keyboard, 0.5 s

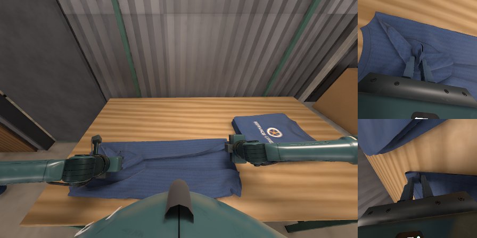R 238 499 343, -1 77 64, 0 64 -77, 20. L -262 487 257, -1 84 54, 100 1 1, 17. Base. Head 0 43. Camera 1329, 0 68 73, 100 0 0

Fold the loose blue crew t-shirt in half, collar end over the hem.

R> r3 s2 L> z33
